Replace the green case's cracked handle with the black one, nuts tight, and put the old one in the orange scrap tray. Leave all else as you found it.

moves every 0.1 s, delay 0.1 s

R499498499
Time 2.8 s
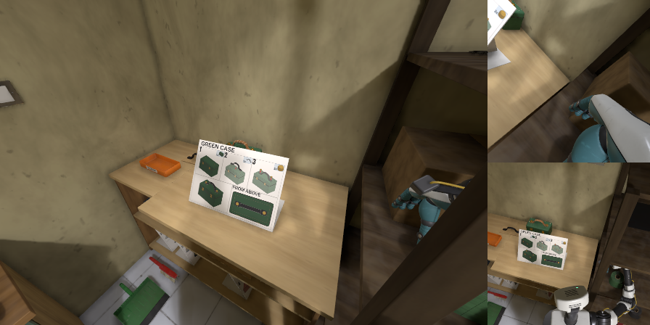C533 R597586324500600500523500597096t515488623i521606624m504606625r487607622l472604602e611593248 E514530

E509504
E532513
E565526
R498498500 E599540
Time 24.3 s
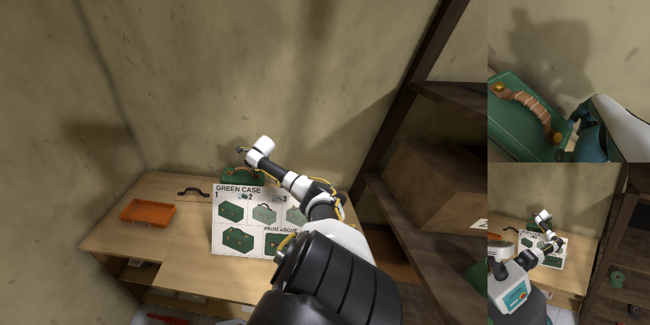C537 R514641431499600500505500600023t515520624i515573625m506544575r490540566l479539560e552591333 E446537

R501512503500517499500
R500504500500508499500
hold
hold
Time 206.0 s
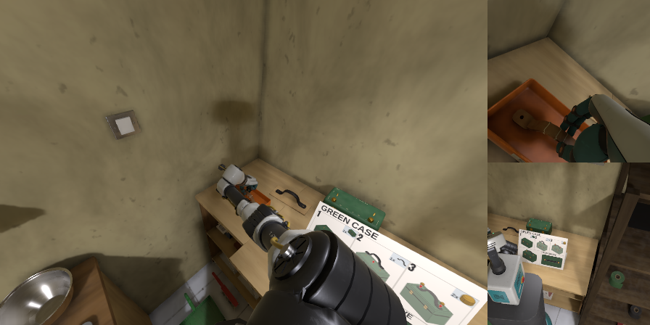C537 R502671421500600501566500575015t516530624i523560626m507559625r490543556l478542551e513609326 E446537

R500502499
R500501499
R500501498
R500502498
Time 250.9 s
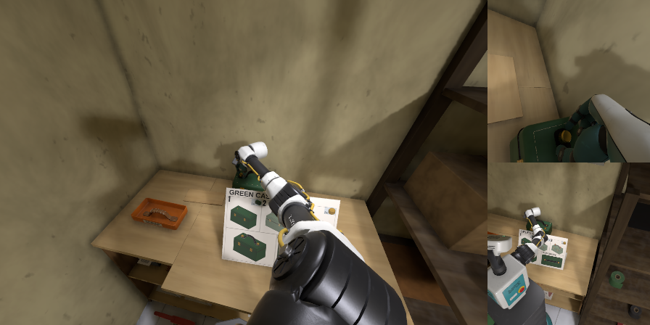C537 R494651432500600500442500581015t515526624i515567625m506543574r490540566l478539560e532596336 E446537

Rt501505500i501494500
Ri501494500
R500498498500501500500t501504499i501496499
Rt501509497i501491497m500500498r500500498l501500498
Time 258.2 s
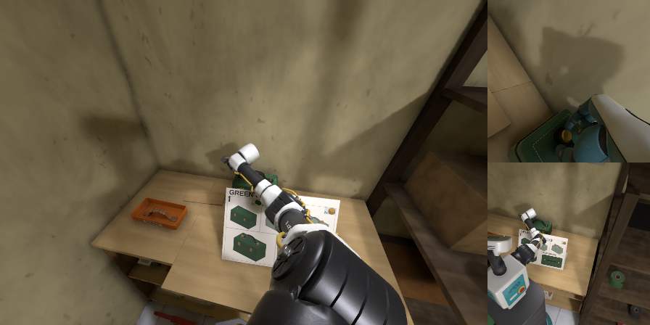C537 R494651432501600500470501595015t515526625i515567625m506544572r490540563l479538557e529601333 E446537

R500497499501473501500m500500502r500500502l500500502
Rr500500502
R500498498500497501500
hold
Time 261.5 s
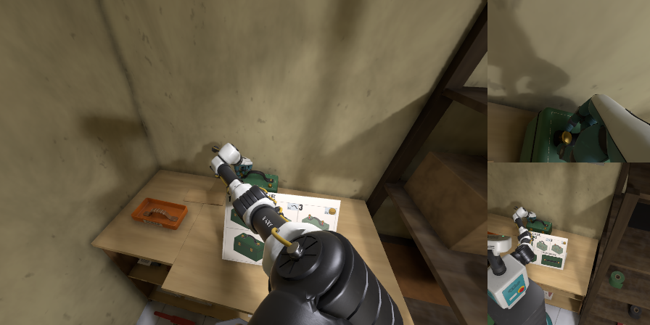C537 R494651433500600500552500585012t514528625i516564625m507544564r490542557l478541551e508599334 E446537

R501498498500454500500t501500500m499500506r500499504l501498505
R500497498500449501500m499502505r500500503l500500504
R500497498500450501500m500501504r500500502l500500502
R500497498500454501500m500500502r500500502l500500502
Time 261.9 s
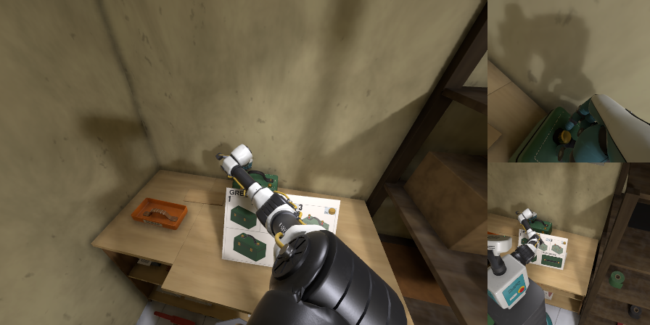C537 R494651432501600500498500600015t515526625i515568625m506543571r490540562l479539556e525603332 E446537

R500497498500459501500m500500502r500500502
R500497499500469501500r500500502l501500502
R500497499501483501500r500500502
Rm500500501
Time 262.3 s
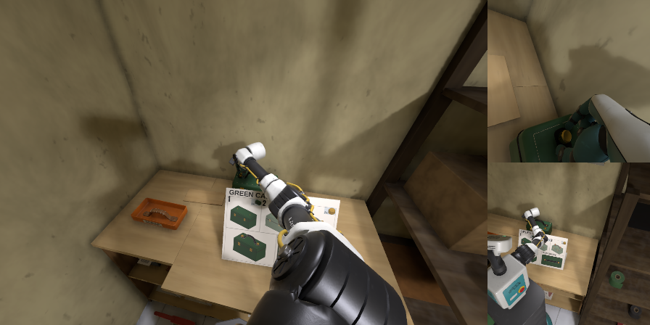C537 R494651432500600500446500584015t515526625i515568625m506543573r490540564l478539558e532597336 E446537

hold
hold
Rt500506500i501490500
hold
Rt500506500i501494500
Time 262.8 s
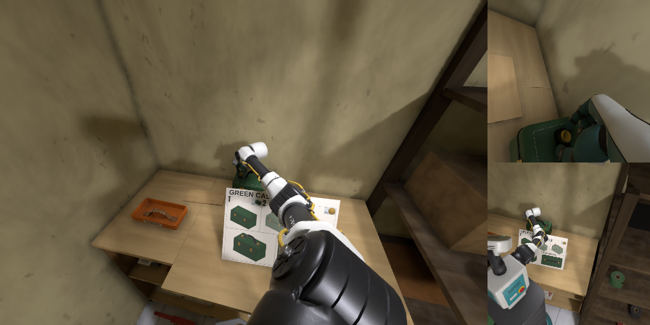C537 R494651432500600501442499581013t515527625i515566626m506543574r490540566l479539559e532597336 E446537

R500498497499501500500t500505500i500499500
R500498497t500504498i501494498
R500498498500503500500t501509497i502488496m500500498r500500498l500500498
R500498498500514500500t501511496i502484495m500500497r500500497
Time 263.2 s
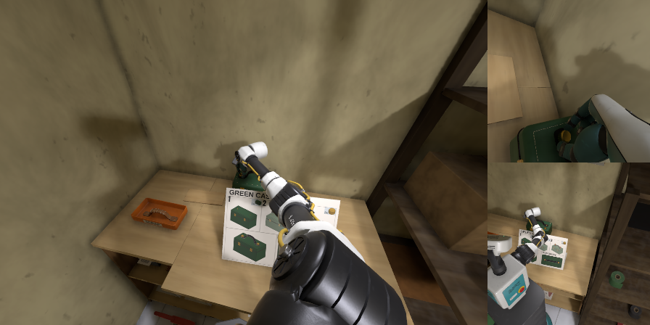C537 R494651432500600500443500582006t515532625i516562626m506543574r490540566l479539559e532596336 E446537

R500498498500527500500t501507498i501490497m500500497l501500497
R500498497500538500500t501506499i501492498m500500497r500500497
R500497498500544500500t501507498i501491497m500500497r500500497l501500498
R500498498500549499500t502509498i502489497m500500497l500500498
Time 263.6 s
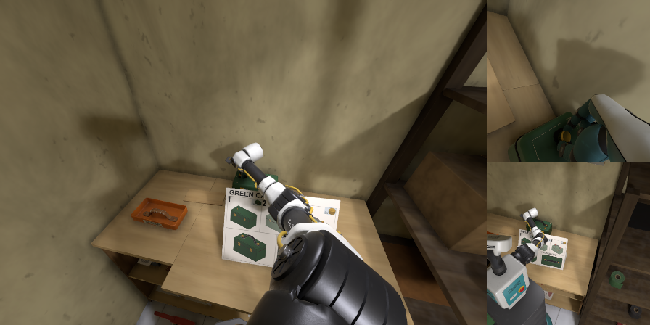C537 R494651432499600500469500595006t515531624i515561626m506544571r490540563l479539557e531600333 E446537

R500498498500551499500t502510497i502487496m500500497r500500497l500500498
R500498498500548499500t501512497i502486496m500500497l500500498
R500498498500540499500t501514496i502485495m500500497r500501497l500501498
R500497498500532499500m500500497l500501498
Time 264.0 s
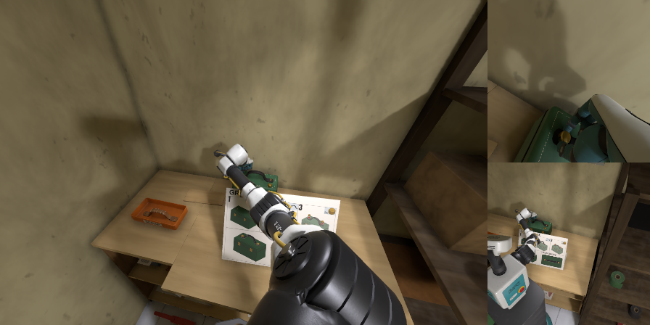C537 R494651433499600500533500594006t515531624i516560626m506544567r490540559l479539554e515602333 E446537

R500498498500528499500t503515495m500500497
R500497498500522500500r500501499l500501499
R500497497500512500500t503514496i502488496m500501498l500501499
Rt503515496i502486495
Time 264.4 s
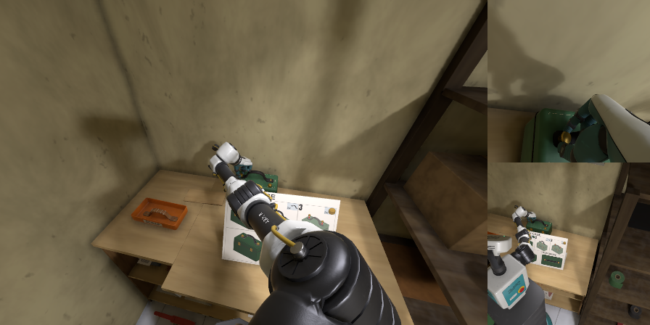C537 R494651433500600500567500574006t514531624i516559626m506544564r490541557l479540552e501592336 E446537

Rr499501499l500501499
Rt503513496i502488496
Rt502508498i501493498r500501499
Rt501503499i501497499r501500500
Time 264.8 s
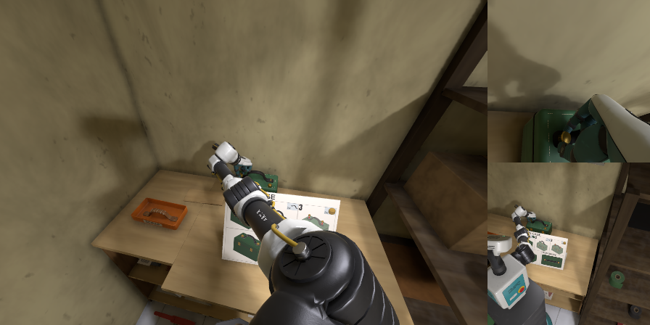C537 R494651433500600500569500572007t514531624i516559626m507545563r490542556l478542551e499591336 E446537

R500497498500498500500t500499500i500501500r501499501l500499501
R500498498500490500500t500497500i500503500r500499501
R501498498500480500500t500495500i499504500
R502498497500474500500t501494500i499507499m500499505r500499504l501499503
R501497497500470500500t501498500m500499504r500499504
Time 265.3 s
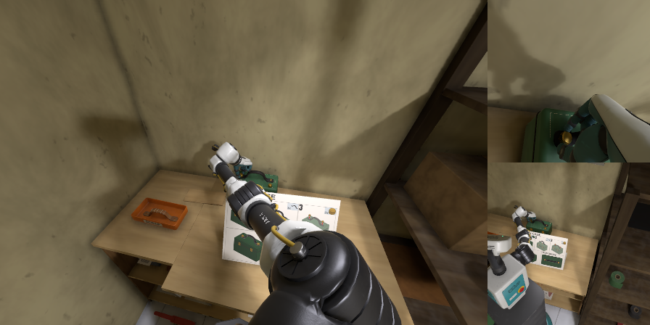C537 R494651433500600500560500580011t514528624i516563626m507545563r490541557l478541552e504596335 E446537

R500497497500462500500i500503500m500499508r500499507
R500497497500455500500m500500504l501498503
R501497498501450501500m500501504r499501503l501498503
R501497498500450501500m500500502r500500502
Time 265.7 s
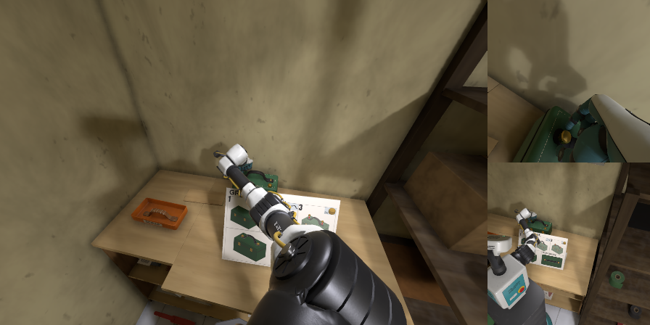C537 R494651432501600499515500599015t515526624i515568626m507543570r491540564l479540555e520603332 E446537

R501497499500453501500m500500502l500500502
R500497499500457501500m500500502r500500501
R500497499501469501500m500500502
R499497498501484501500l500500501
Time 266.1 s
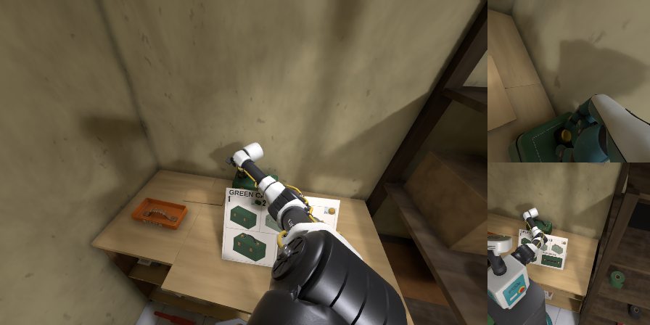C537 R494651432501600500454501589015t515526624i515568626m507544572r491540566l479538558e531599335 E446537

R500498498m499500502
hold
Rl500501501
Rt500507500i500494500
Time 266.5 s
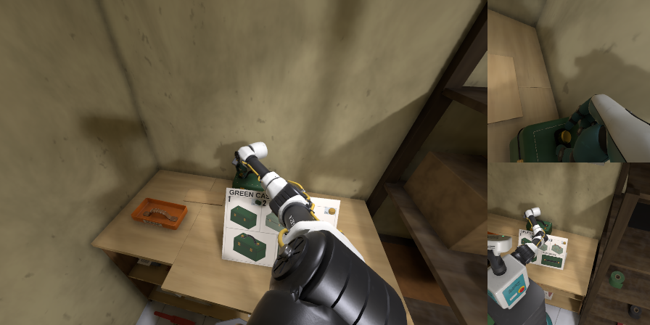C537 R494651432500600501442500581015t515526624i515568626m506544574r490540566l479538559e532597336 E446537

Rt500510500
Rt500505500i500493500
R500498498500501500500t500500499i500497499
Rt501505498i501492498m500500499l500500499
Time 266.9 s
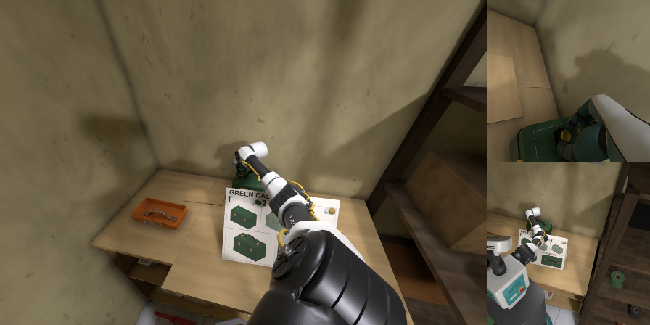C537 R494650432500600500442499581008t515531625i515563626m506544575r490540566l479539560e532597336 E446537

Rt501511497i502488496m500500497r500500497l500500497
R500498498500504500500t501513497i502487496l501500497
R500498498500516500500t501508498i501493498m500500497r500500497
R500498498500528500500t501506498i501495498m500500497r500500497l501501498
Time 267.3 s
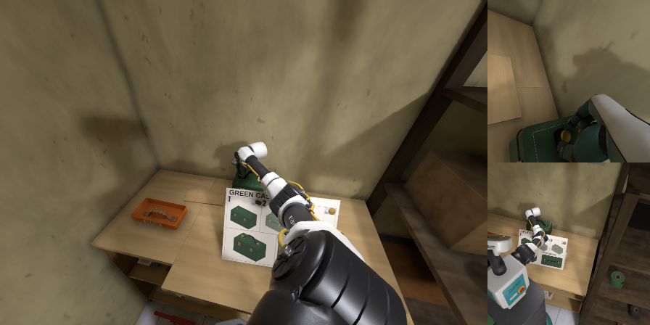C537 R494651432500600500446500584007t515531624i516561626m506544572r490540563l479539557e532597336 E446537

R500498498500538500500m500500497l500500498
R500498498500545500500t502507498i501493498m500500497r500500497l500500498
R499498498500549500500t502509498i501492498m500500497r500500497l500500498
R499498499500551499500t502510497i501490497m500500497l500501498
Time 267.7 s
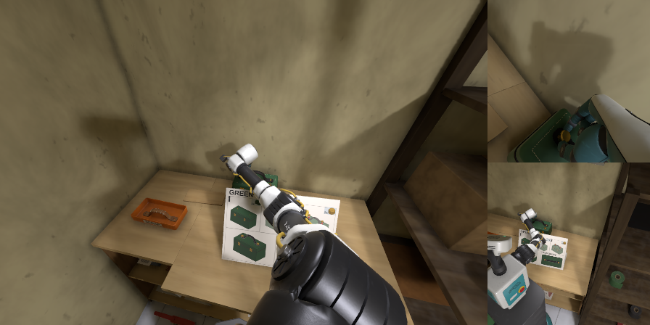C537 R494651432499600500495500600006t514532624i516561625m506544569r490540560l479540555e528602333 E446537

R499498499500547499500t502511497i501489497m500500497r500501498l500501498
R499498499500539499500t503513496i501489496m500500497r500501498l500501498
R500498498500531499500t504514496i502488496m500500497
R501497498500527500500i502489496r499501499
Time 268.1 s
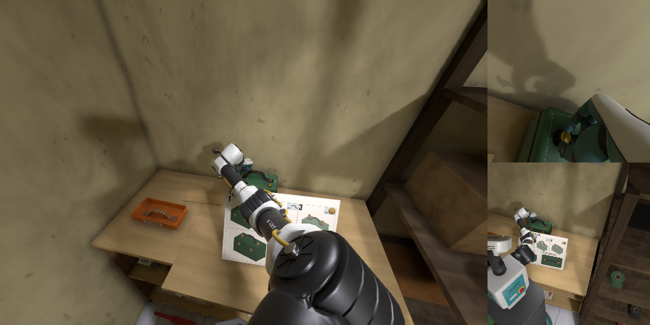C537 R494651433499600500550500586006t513531624i516560625m506544565r490541558l478541552e511600334 E446537

R500497498500521500500m500501498r499501499l500501499
hold
hold
Rt506515496r500502499
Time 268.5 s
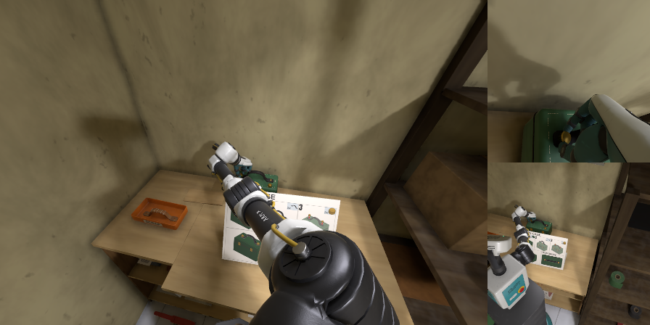C537 R495651433500600500569500572006t513531624i516559625m506545563r490542556l478542551e500591336 E446537

R500497498500500500500
hold
hold
Rt504511497i501492497
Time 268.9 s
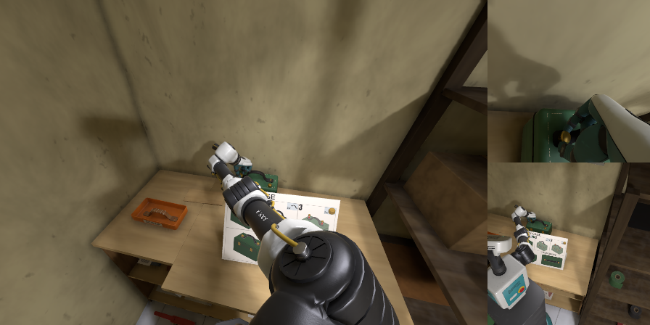C537 R494651433500600500569500572006t514532624i516560625m506545563r490543556l478542551e499591337 E446537

R500497499500498500500t501504499i500497499
R500497499500490500500t500499500i500501500
R500497498500480500500t500497500i500503500
R501498497500474500500t500496500i500504500
R501498497500469500500
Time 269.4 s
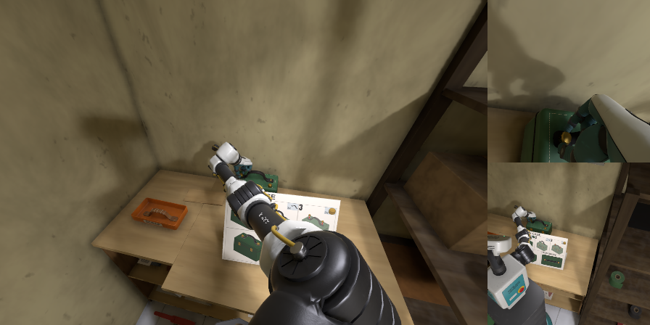C537 R494651433500600500560500580009t513529624i516562625m506545563r490543556l478542551e504596335 E446537

R501498498500462501500t500498500
R500497498500454501500t501499500i500502500m500499504r500498504l501498502
R500497498500449501500r500499503l500499503
R500497498500449500500t501500500i499502500m500499508r500498507l501498506
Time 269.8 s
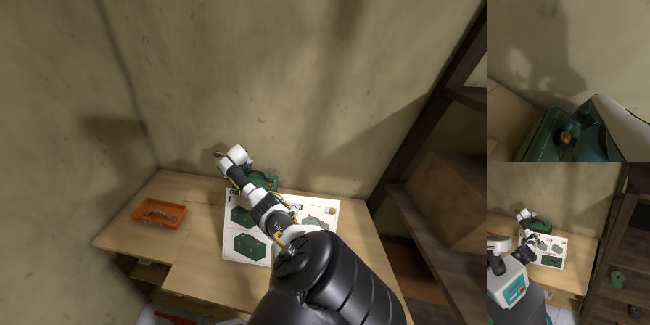C537 R494651432500600500516500599013t513527624i516565625m506545563r490543556l478542551e521603332 E446537

R501497498500454500500t501500500m500500505r500500504l500500504
R500497498500458501500m500500504r500500504
R500497498501469502500m500500502r500500502l500500502
R500497499501484502500m500500502r500500502
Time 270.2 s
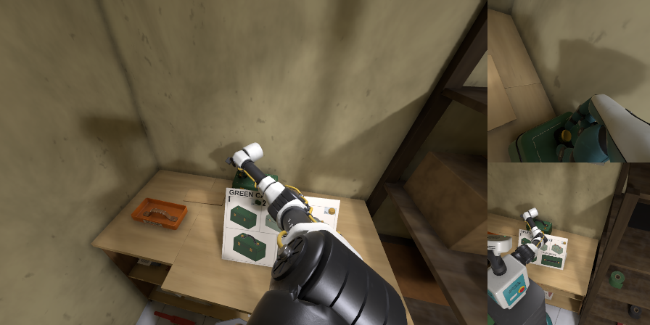C537 R494651432501600500454501589014t515527624i515567625m506544570r490542563l478540557e531599335 E446537

R500498498500495501500m500500502
Rm500500502r500500502l500500501
R500498498500500500500m500500502r500499501
Rm500500502r500499501
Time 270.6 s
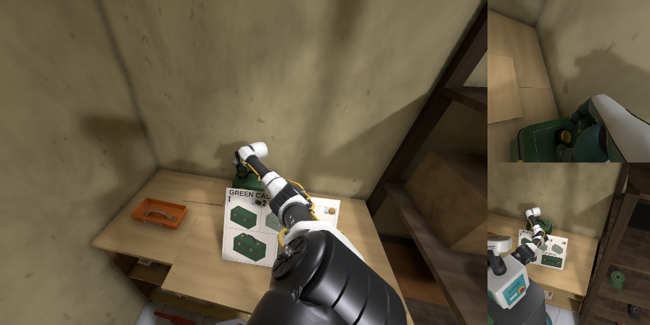C537 R494651432499600500442500581014t515527624i515567625m506543573r490541565l478540558e532597336 E446537

Rt500506500i500494500r500499501l501499501
Rt500501500i500499500
Rt501506499i501495499m500500499r500500499l501500500
R500498498500501500500t500504500i500496500m500500501r500499500
Rt500503501i500497501r500500501
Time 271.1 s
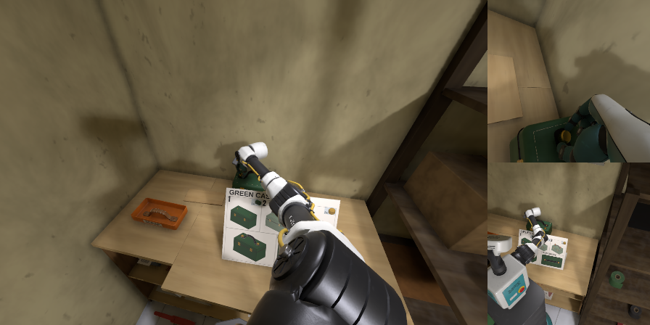C537 R494651432500600500442499581009t515530624i515564625m506543574r490540566l479539559e532597336 E446537

Rt500499500i500502500m500500501r500500501l500500501
R500498498500504500500t501505498i501497498m500500499r500501499l500499500
R500498498500516500500t501510496i501491496m500500497r500500497l500500497
R500498498500528500500t501512496i501489496l501500497
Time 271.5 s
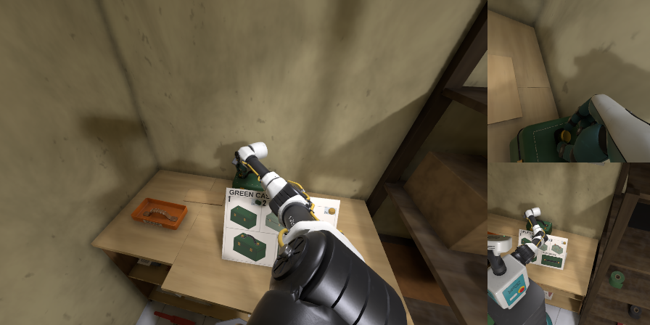C537 R494651432499600500444500583008t515531624i516563625m506543575r490540566l479539560e532597336 E446537

R500498498500538500500m500500497r500500497
R500497499500545499500i502489497m500500497r500500497l501501498
R500497499500550499500m500500497l500500498
R500497499500551500500m500500497r500500497l500500498
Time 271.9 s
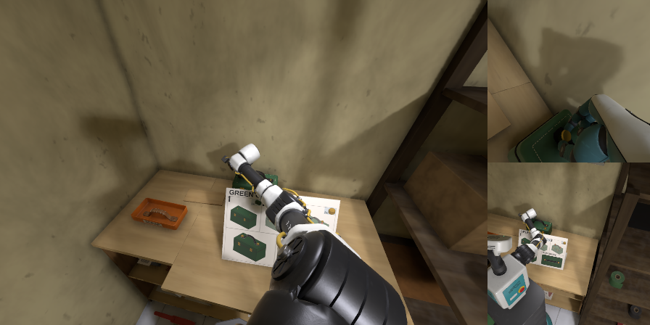C537 R494651432499600500486500599005t515533623i516562624m507544571r490540563l479540556e528602333 E446537

R500497499500547500500i501490497m500500497r500500497l500500498
R500497499500538499500
R500497499500531499500t502512496i501491497m500500497r500501497l500501498
R501497499500527499500
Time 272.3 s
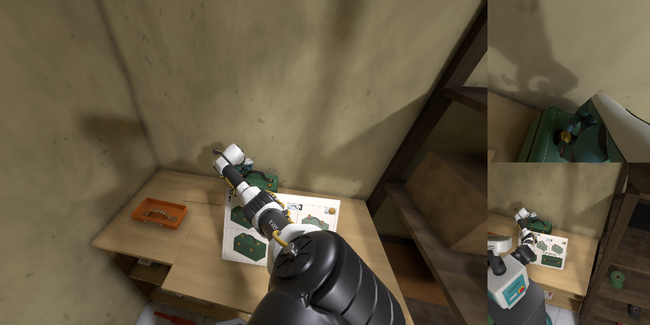C537 R494651433499600500546501589006t514531624i516560624m507544567r490540559l479540554e511600333 E446537

R501497498500521500500m500500497l500501498
hold
Rt503513497m500501498r499501499l500501499
hold
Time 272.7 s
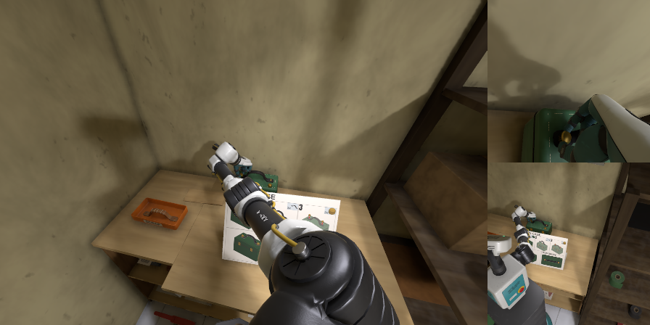C537 R494651433500600500569500573006t514531623i516560624m507544564r490541557l478541552e500591336 E446537

R500497498500500500500
Rr500502499
hold
Rt503510497i501494498r500501499
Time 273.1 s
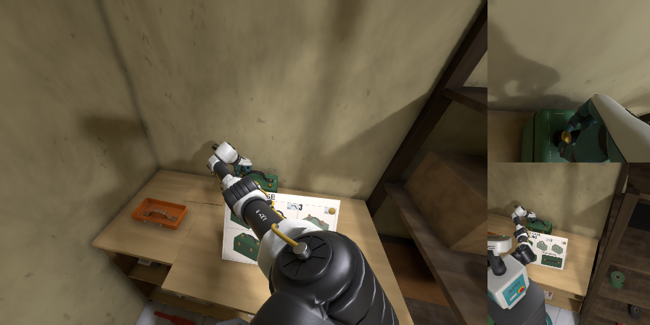C537 R494651433500600500569500572006t514532624i516560624m507545563r490542556l478542551e499591337 E446537

Rt501503499i500498499r500499500
R501497499500498500500t500499500i500501500
R501497499500490500500t500497500i500503500
R502497498500481500500i500502500
R502498497500475500500i500501500
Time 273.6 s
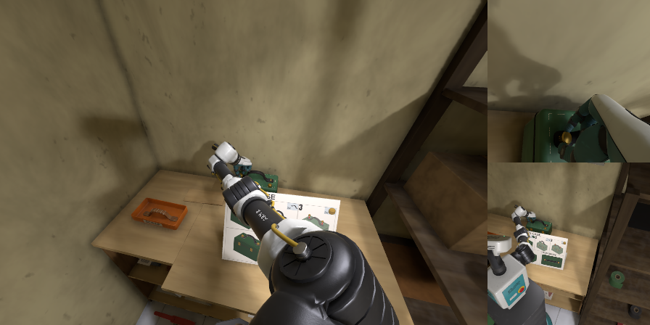C537 R494651433500600500566500575009t513529624i516562624m507545563r490542556l478542551e500592336 E446537

R501498497500471501500
R500497497500463501500
R500497497500454500500
R500497497500450500500t500499500m500500502r500499502l500499501
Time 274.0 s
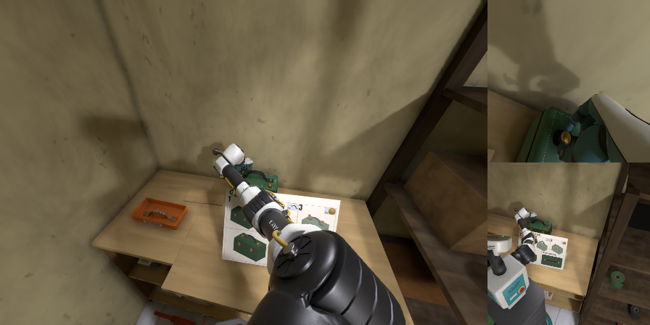C537 R494651433500600500532500595011t514528624i516563624m507545563r490542556l478542551e515602333 E446537

R500497498500449501500i500501500l500498502
R500497498500453501500
R500497499501457501500t501499500m500500502r500500502l501500502
R500497499501467501500i500502501m500498504r500500503l501500503
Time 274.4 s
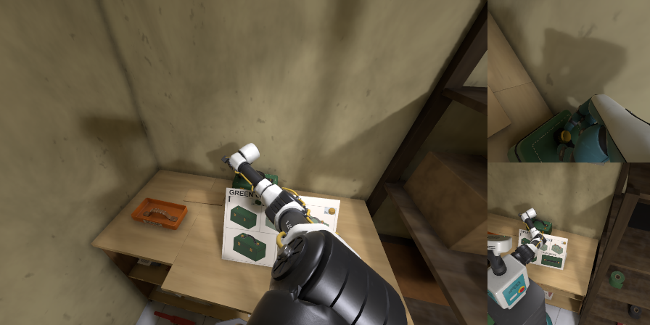C537 R494651432501600500468501595012t514528624i516564624m507545565r490541558l478540553e530600334 E446537

R500497499500482502500r500500503
Rm500498504r500500503l500500503
Ri499501500m500499503r500500503l500500502
Rm500500502
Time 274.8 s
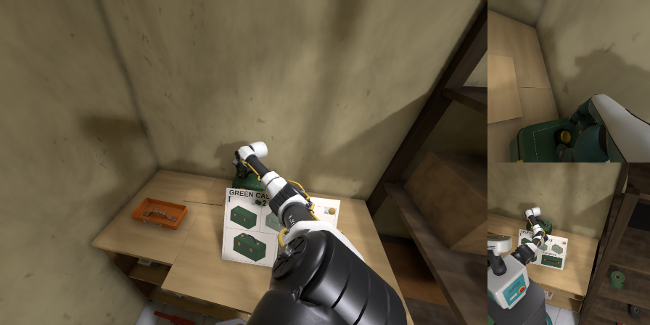C537 R494650432500600500442500581013t514527624i516566625m507542569r490541561l479540556e532596336 E446537

Rt501504500i500495500m499502504r500499504l501499503
Rt500501500i500499500
R500498498t501505499i501494498m500501502r500500501l500499501
R500498498500501499500t500503501i500495500m500500501r500500501l500500501
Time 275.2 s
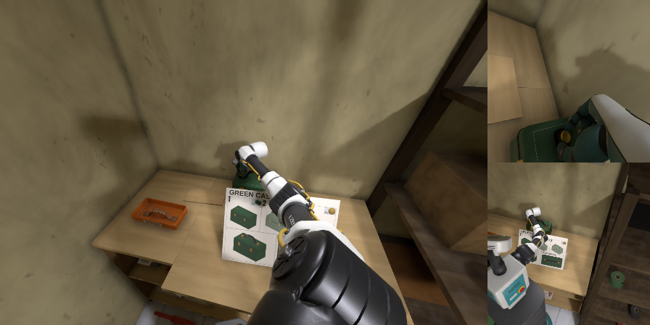C537 R494650432499600500442500581010t515529624i515564625m506544573r490540566l479539559e532596336 E446537

Rt500502501i500497501m500500501
Rt500499500i500501500
R500499497500503500500t501506498i501496498m500500498r500500498l500500498
R500499498500515500500t501511496i502490496m500500497r500500497l501500497
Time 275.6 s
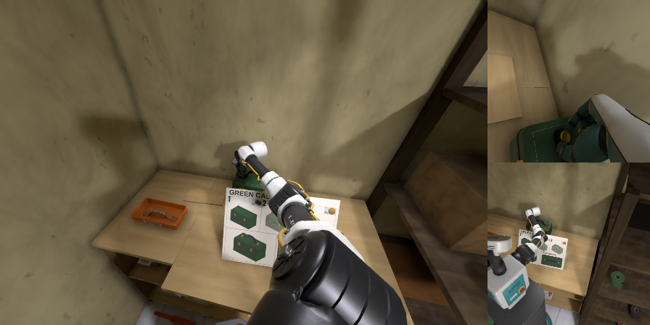C537 R494650432500600500443500582009t515530624i515563625m506544574r490540566l479539560e532596336 E446537

R500498498500528500500t501512496
R499498498500537500500t501512497i502488497m500500497r500500497l501501497
R500498498501544500500m500500497r500500497
R500498499501549500500t503511497m500500497l500500498
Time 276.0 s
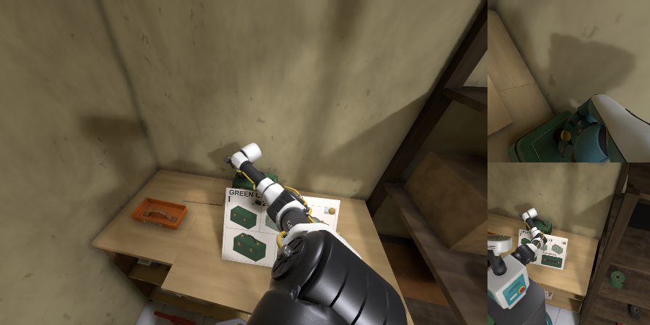C537 R494651432500600499477501597005t514532623i517561625m506544570r490540563l479540556e530600333 E446537

R500498499500551500500t504512497m500500497r500500497l500500498
R500498499500548499500i501489496m500500497l500500498
R500498499500539499500
R500498499500532499500t504513496m500500497r500501497l500501498
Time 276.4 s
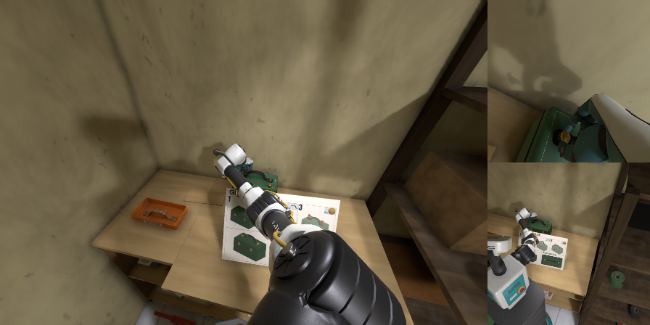C537 R494651433499600500540500592006t514531624i517560625m506544567r490540559l479540554e515602333 E446537

R500498498500528500500
R500497498500522499500
Rt505514496i501491497m500501498r499501499l500501499
hold
